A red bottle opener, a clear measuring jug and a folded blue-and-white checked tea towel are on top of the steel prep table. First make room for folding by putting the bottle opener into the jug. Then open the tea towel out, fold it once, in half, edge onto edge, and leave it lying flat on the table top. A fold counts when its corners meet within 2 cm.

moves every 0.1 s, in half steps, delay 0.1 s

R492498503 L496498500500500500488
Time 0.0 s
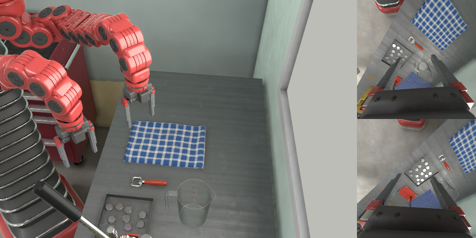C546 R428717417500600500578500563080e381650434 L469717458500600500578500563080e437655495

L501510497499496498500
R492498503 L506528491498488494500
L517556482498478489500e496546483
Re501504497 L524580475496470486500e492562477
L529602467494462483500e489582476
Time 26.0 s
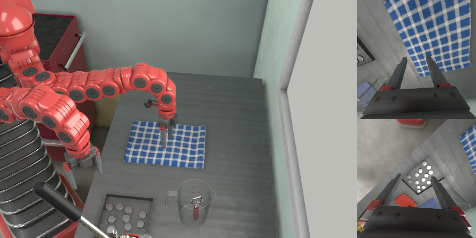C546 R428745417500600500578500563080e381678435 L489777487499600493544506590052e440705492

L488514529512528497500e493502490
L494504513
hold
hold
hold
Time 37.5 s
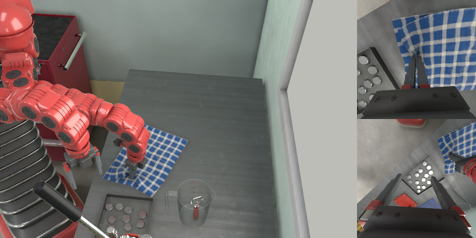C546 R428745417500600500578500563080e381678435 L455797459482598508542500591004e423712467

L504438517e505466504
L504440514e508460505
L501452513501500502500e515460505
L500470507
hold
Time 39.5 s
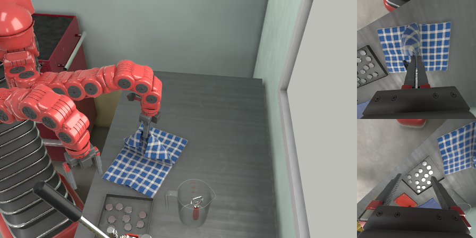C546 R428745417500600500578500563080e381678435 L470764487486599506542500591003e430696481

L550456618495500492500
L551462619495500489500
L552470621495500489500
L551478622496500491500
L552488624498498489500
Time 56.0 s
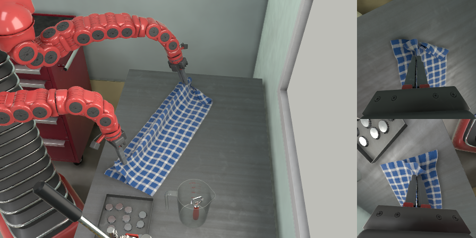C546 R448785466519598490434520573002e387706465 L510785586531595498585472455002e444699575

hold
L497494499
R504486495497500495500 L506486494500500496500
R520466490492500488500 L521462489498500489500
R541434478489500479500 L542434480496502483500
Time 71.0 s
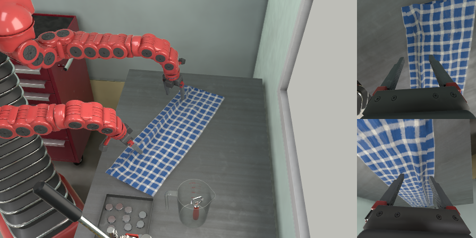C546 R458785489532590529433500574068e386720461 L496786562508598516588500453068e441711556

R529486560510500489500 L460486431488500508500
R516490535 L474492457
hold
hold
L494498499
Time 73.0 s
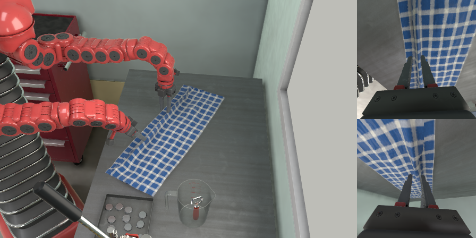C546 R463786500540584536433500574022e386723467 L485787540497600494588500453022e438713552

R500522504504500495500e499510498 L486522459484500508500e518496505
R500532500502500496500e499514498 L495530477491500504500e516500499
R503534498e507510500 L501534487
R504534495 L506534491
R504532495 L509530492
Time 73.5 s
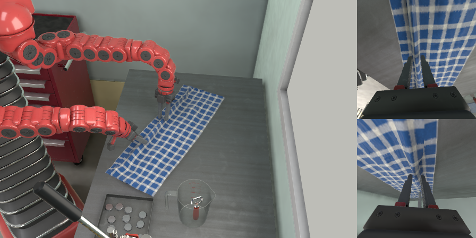C546 R464792500543582538433500574022e386727466 L484793533492598485588500453022e441713553

R503528498 L508528495
R504522495 L506526494500500500500
R501514497 L503518498
L500508500
hold
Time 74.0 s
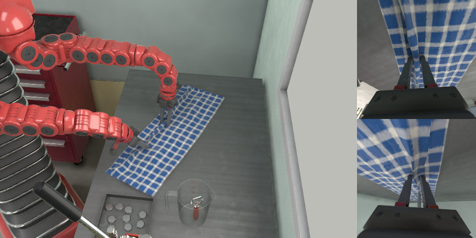C546 R466797500543582538433500574022e388729468 L486798532491598484588500453022e444716551

hold
hold
hold
R494500502
R495500503
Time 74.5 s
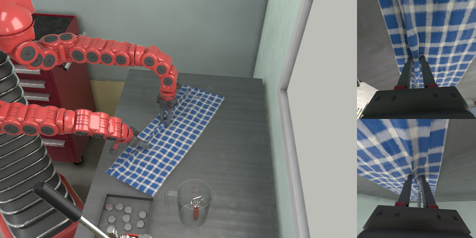C546 R466797500543582538433500574022e388729468 L486798532492598485588500453022e444716551

hold
hold
hold
hold
R496502500
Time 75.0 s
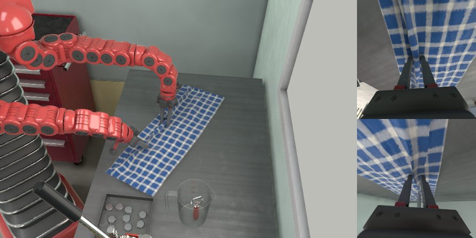C546 R466797500543582538433500574022e388729468 L486798532492598485588500453022e444717551

L497502499
R497502502
hold
R497504502
hold
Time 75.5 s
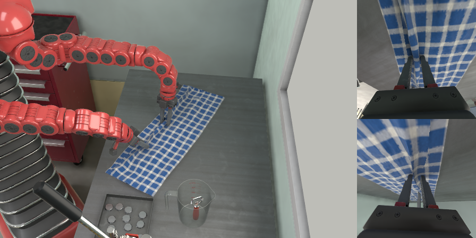C546 R466797500543582538433500574022e388728469 L486798532492598485588500453022e444717551

hold
hold
R495504503500500500538 L496504500500500500540
R486504511 L485504507
R479504519 L474504512
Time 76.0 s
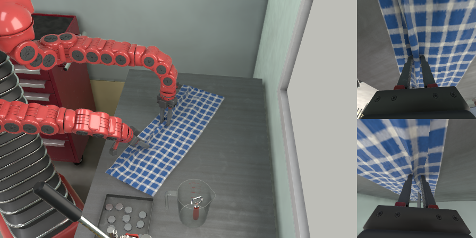C546 R466797500543582538433500574034e388729468 L486798532492599485588500453030e444716551

R475504524 L469504515
R479504519 L473504513
hold
R493506504
R495506503
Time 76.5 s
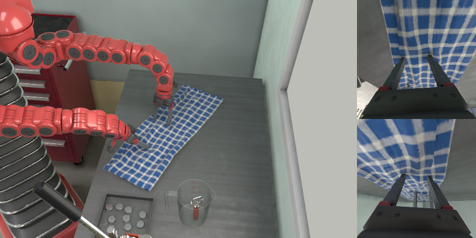C546 R463797503543582539433500574060e386729468 L482798534492599485588500453061e441716553

hold
hold
R495484503 L494482502
R496462500498500501500e506462494 L496460505
R487440487494500506500 L507440522503500498500
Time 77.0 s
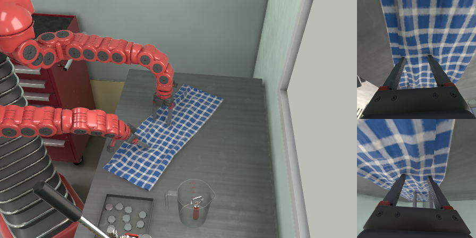C546 R463797504543582539433500574060e386729468 L482798534492599485588500453062e441716553

R473430470489500512500 L519430545508500495500
R455444446480500520500 L538442578517500489500
R443462430474500529500 L553458604523500488500
R436474423470498534500 L565472618526500485500
R435478418468500535500e513454501 L568476623527500487500
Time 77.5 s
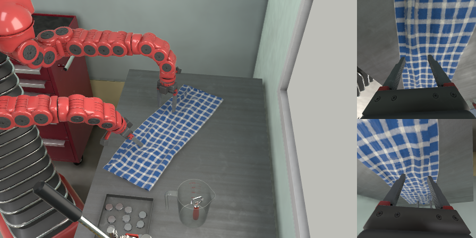C546 R456787495533590529433501574060e386713465 L489787547497600494588500453062e441708556

R433478419470500534500 L567474621526500485500
R435478425471500533500e510486505 L560476614526500485500e533500507
R445482438477500527500 L547480594523500488500
R458486453483498521500 L534488571518500491500
R474492471490500514500 L518494543
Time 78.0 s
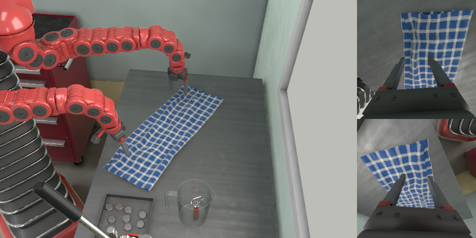C546 R444783480512599510433501574060e388704465 L502782570506599511589500453062e448704559

Re508516509
R492498498498500504500
hold
hold
hold
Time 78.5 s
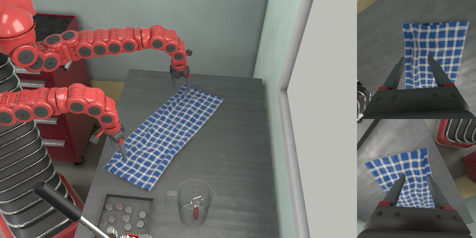C546 R443782477507599507433500574060e388705465 L504782574508599514588500453062e449705559

hold
R505500516504500495490 L494500499500500500460
R517502534511500488500 L494502499502500499500
R532506553517500482500 L493506497
R542506565522500476500 L493508497503500501500
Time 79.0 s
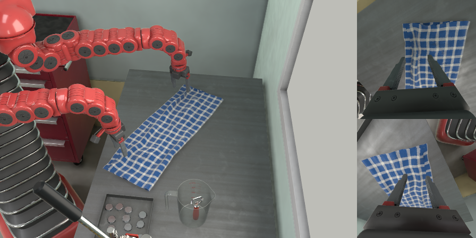C546 R444783480510599510433500574050e388706465 L504783574508599515588500453053e449705559

R548506571524500475500 L493510497503500501500
R550508573526500474500 L494510499
R549508576526500474500 L493508497503500498500
R551504574526502471500 L493508497503500498500
R549506576525502472500 L492508498
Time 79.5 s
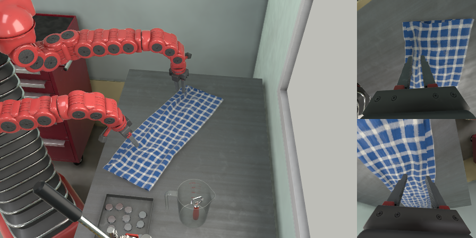C546 R455785495527593526432499574050e387716467 L503785574508598517588501453022e449706558

R547506572526502474500e500534514 L491508497503500501500e498526494
R548504571525500472500e500542519 L492510498503500501500
R542510565522500476500e502544522 L493514497
R530520547517500482500e501544521 L499522498502500499500
R516532525510502489500e503534515 L499532498
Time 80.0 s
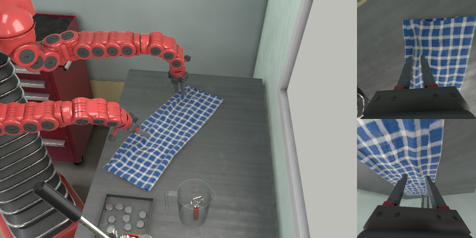C546 R465787510542581541432498574050e387725471 L503788573508598519588502453022e448709557

R504538509e504522509 L502538496
R499538503 L504538495
R498534501 L505534492
R496528498 L503530498
R496518500 L501518497
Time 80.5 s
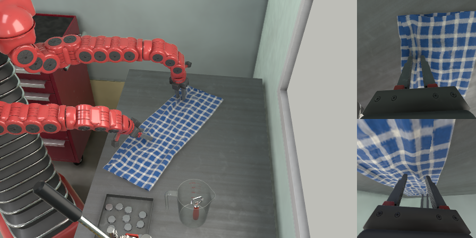C546 R467795512545578543433498574050e387731473 L504796572508598519589502454022e450714555

hold
L497498499
hold
hold
R496498500 L497498499
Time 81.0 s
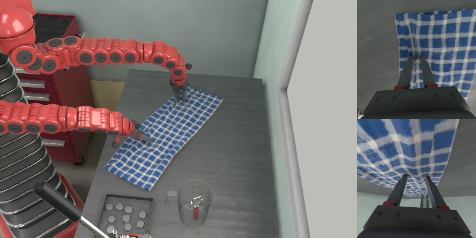C546 R467797512545578543433498574050e388732474 L504798572508598519588502453022e451716555

R497500502 L497500499
R498502504 L497502499
R498504504
hold
R495504503 L498502501
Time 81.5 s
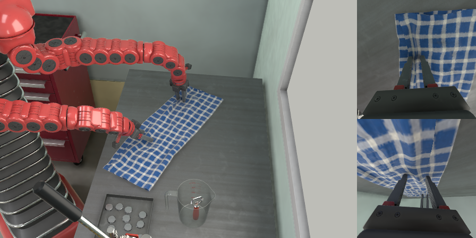C546 R468797512546578543433498574050e388731474 L504798572508598519588502453022e451717555

hold
R494504502
hold
hold
R492504503501500502524 L496502500500500500530
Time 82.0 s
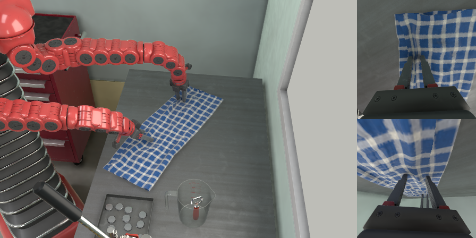C546 R468797512546578543433499574050e389731475 L504798572508598519588502453022e451717554

R489504505 L489502505
R483504511 L482502509
R480506510 L478504510
R483506511 L481504508
R485506507 L483504504
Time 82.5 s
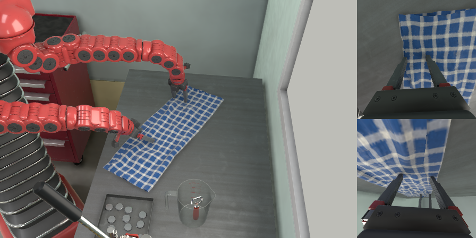C546 R467797514547577543433499574074e387732475 L503798573509598519588501453052e450715556

hold
hold
hold
L496504500500500500500
hold
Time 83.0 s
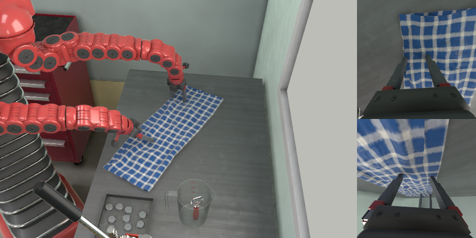C546 R466797514547577543433499574074e387732474 L502798574509598519588501453052e449714557

hold
hold
hold
R491494504 L496484500
R489482502 L494462499
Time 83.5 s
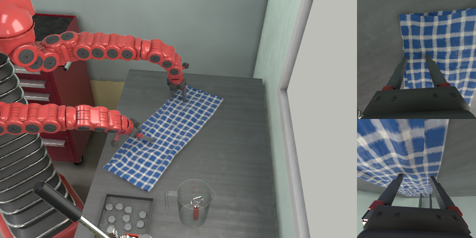C546 R466797514547577543433499574074e387732474 L501798574509598519588501453052e448714557

R491468501 L497438485498500501500
R493458500500498500500 L500426464497500502500
R493462497 L501438425491500504500
R492472498 L505458394487500506500
R495482496 L508474373484500508500
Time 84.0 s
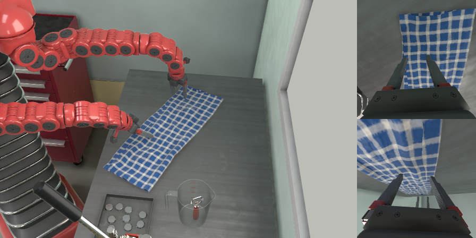C546 R466791514546578543433499574074e386729473 L502787566508598517588501453052e448707556

R495486496 L508480366484500508500
R494486499 L504482364484500508500
R493486500498500501500 L503482365485500507500
R493488500 L496486365485500507500
R493490500 L490494363485500507500
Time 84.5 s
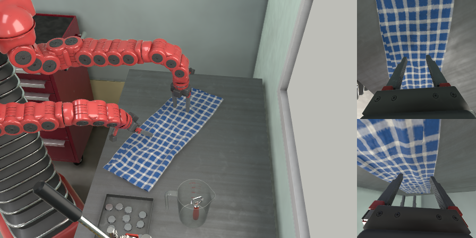C546 R465789514545578543432499574074e386727472 L504783538502600506588501453052e453708542

R493492500e500498500 L486500361485500507500e519480423
Re502496499 L484502365485500507500e519482423
R492494503 L482500369485500507500e514490426
R492494503 L483498378487498506500
R492494503 L483500401489500505500
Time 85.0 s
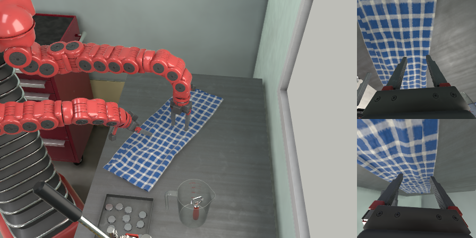C546 R465788514545578543433499574074e386725472 L502784510497600495588501453052e456706526

L488500427491500504500
L490500459
hold
hold
hold
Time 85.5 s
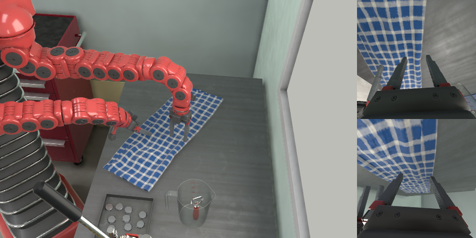C546 R464788514545578543433499574074e386724472 L501784498494599490588500453052e457708517

R496496500
hold
hold
hold
L492496503
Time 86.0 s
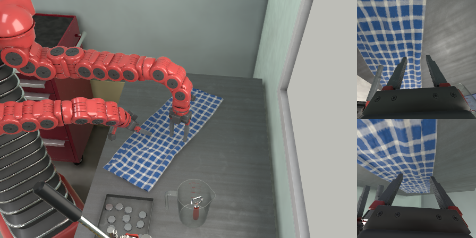C546 R464788514545578543433499574074e386724472 L501784498494599490588500453052e457708517

R497496499
hold
L493496504
R496496500
hold
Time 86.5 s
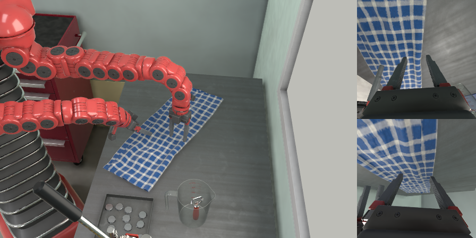C546 R465787514545578543433499574074e386724472 L500784498494599490588500453052e456708517

hold
R496502500499500498460 L498504497500500496460
R496506500501500497460 L499512491496500491460e491518515
R496510500501500497460 L500518488494500487460e483526521
R497512502501500497460 L501520487493500485470
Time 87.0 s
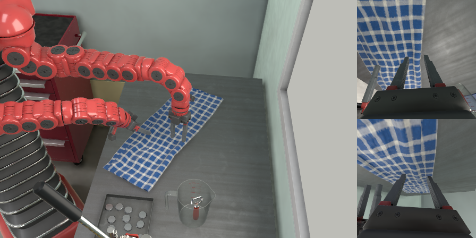C546 R464788514546578543433499574051e385725472 L501786497497599490588498453033e456709519

R497514502499500498466 L503520486493500485500
R498512501 L505518485493500485500
R497512502 L505520485493498485500
R496514500 L503520486491498487500
R496518500 L501526490493500490500
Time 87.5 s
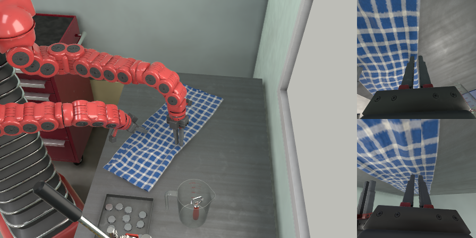C546 R465791514546578543432500574010e385727472 L502791494507599485588487454010e451715522

R496524500 L500530496
R496526500499500498500 L499532498
R497524499 L498528501
L497518499
R496504500
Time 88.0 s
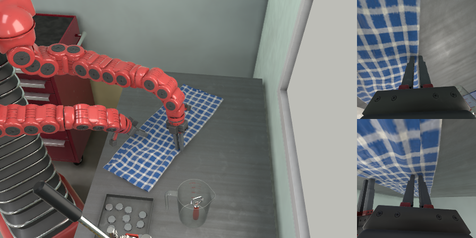C546 R465797514547578542433500574010e385731473 L503797493510598483587483454010e449721523

hold
hold
hold
hold
hold
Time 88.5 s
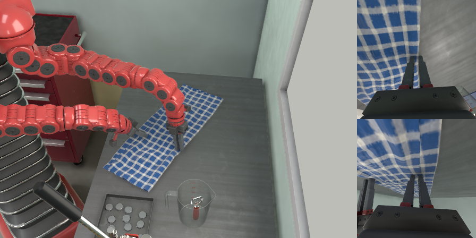C546 R465797514547578542433501574010e385732473 L502798493510598483587483454010e449721523

L496502500
hold
L494504499
L496506498
hold
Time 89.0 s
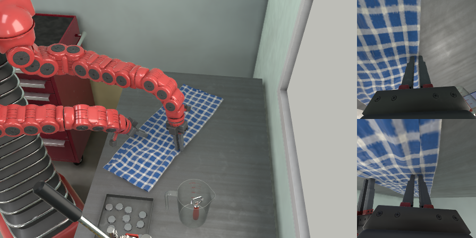C546 R465797514547578542433501574010e385732473 L502798493510598483587483454010e449721523

hold
hold
hold
R498498501 L496508498
R497500502
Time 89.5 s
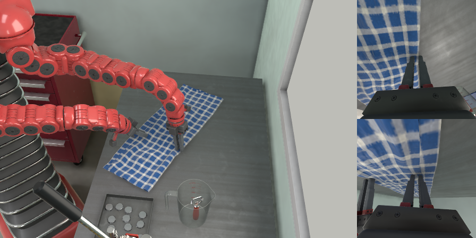C546 R464797514547578542433501574010e385732473 L503798493510598483587483454010e450721523

R492500505
R484500508
R479500511
R477500512
R475502514
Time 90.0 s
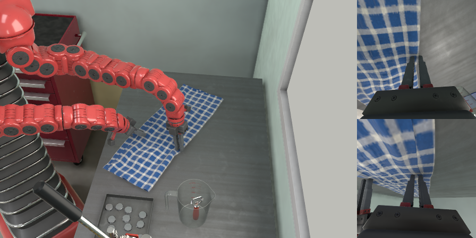C546 R462797516547578542433501574010e384731473 L503798493510598483587483454010e450721523

R477504515
R477504512
R482504509501500502500
R488504508
hold
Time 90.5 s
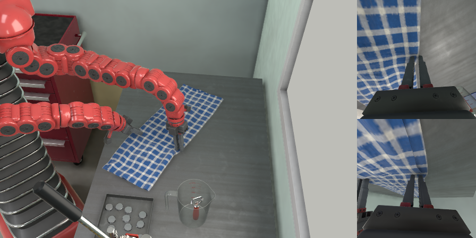C546 R459797518548577542433501574009e382729473 L502798493510598483587483454010e450721523

hold
hold
R495484503 L497486499
R495462503 L498464504
R493434497499500503500 L501432521
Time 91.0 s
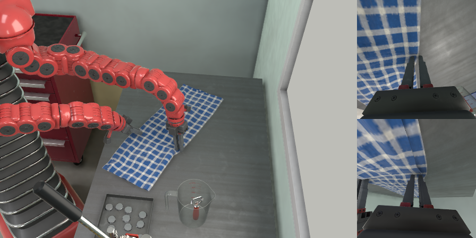C546 R459796518547578542433500574010e381727472 L503797493510598483587483454010e450720523

R489418490498500504500 L501408542503498498500
R480424473493500507500 L498412578509498499500
R471442459490500511500 L490434606514498500500
R468456447488498515500 L489452626517500501500
R469462441486500516500 L487460635518500502500e492454569
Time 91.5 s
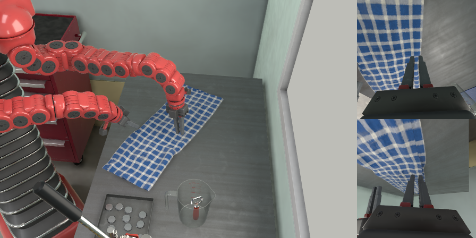C546 R455782512543582538433501574010e380715469 L503782509511599490588485454010e447712532

R465466442486498519500 L487462637518498502500
R465464442486500519500 L486464640518498502500
R464464440486500519500 L488466639519498500500
R465466442486500516500 L487470637519498500500
R465468442486500516500 L488470639520498501500
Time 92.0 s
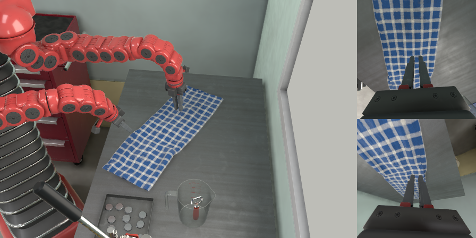C546 R449776502533589530433500574010e379708465 L501775535511599501588491453010e445706544

R465468442488500518500 L489470641518498502500
R467466442486500516500 L490472635518498502500
R469468444486500516500 L492476627517498501500e497484547
R473472455489500512500 L493478603514500500500
R479480468493500512500 L494484575512500500500
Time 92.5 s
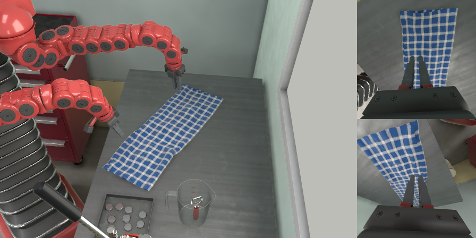C546 R442769489523595521433500574010e379699460 L500770565510598515589498454010e443700557

R486486483 L495488544
R493494493498498504500e508540502 Le500494504
L497496507
R496500498
hold
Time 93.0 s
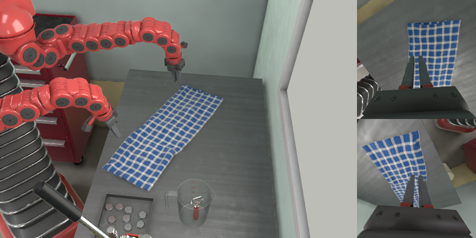C546 R441768487519596519432499574010e379703459 L499769571510598518589500454010e443698559

hold
hold
hold
hold
L497498499
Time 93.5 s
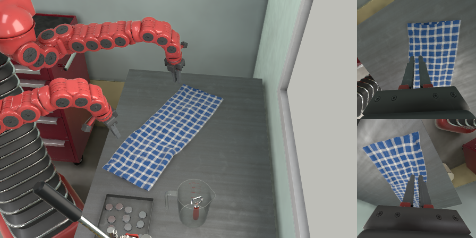C546 R441768487519596519433499574010e379704460 L499769571510598518589500454010e443698559

R497498499
hold
L497496499
hold
hold
